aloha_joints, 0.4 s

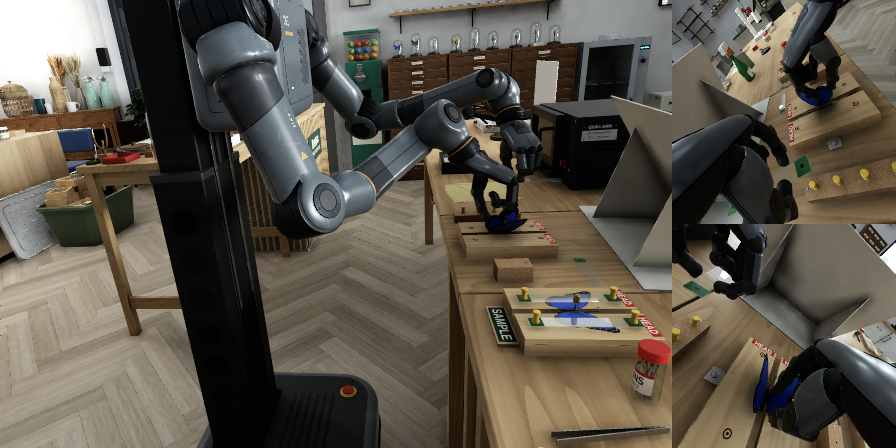R joints 17 13 -53 103 -14 -87 65, 504 -3 71, 2 -3 -100, 99 -13 2, 7, tips 17 29 123, 25 61 124, 6 44 74, -13 40 67. L joints 24 29 -18 95 61 -79 -42, 578 154 95, 1 0 -100, -34 94 0, 7, tips 17 -29 108, 25 -61 110, 6 -44 68, -13 -41 61. Torso joints 663. Base. Camera 323 -887 395, -16 92 -35, 99 13 -8
[0.420, 0.507, -0.319, 1.662, 1.061, -1.383, -0.734, 0.07, 0.017, -0.029, 0.108, 0.025, -0.061, 0.110, 0.006, -0.044, 0.068, -0.013, -0.041, 0.061, 0.299, 0.230, -0.919, 1.795, -0.243, -1.513, 1.132, 0.07, 0.017, 0.029, 0.123, 0.025, 0.061, 0.124, 0.006, 0.044, 0.074, -0.013, 0.040, 0.067, 0.663, 0.000, 0.000, 0.000]

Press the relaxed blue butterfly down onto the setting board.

[0.425, 0.506, -0.319, 1.655, 1.063, -1.383, -0.736, 0.00, 0.017, -0.031, 0.106, 0.025, -0.057, 0.108, 0.006, -0.044, 0.068, -0.013, -0.041, 0.061, 0.294, 0.230, -0.924, 1.776, -0.240, -1.502, 1.135, 0.09, 0.017, 0.029, 0.123, 0.025, 0.065, 0.125, 0.006, 0.044, 0.075, -0.013, 0.040, 0.066, 0.663, 0.000, 0.000, 0.000]
